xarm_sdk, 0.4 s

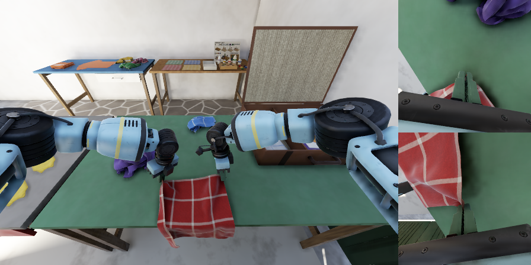R 468 -103 861, -26 -16 -95, 96 -2 -26, 2. L 463 162 858, -9 26 -96, 70 -67 -25, 3. Base. Head 0 41. Camera 169 0 1377, 75 0 -66, 0 -100 0
right.set_servo_cartesian([467.6, -103.2, 860.5, -164.4, 9.1, 91.3])
right.set_gripper_position(14)
left.set_servo_cartesian([463.0, 161.8, 858.1, -165.6, -6.8, 44.6])
left.set_gripper_position(20)
base.move(0.0, 0.0, 0.0)
head.move(-0.1, 41.4)

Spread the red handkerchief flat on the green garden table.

right.set_gripper_position(0)
left.set_gripper_position(44)
base.move(-0.1, 0.0, 0.0)
head.move(-0.1, 41.5)
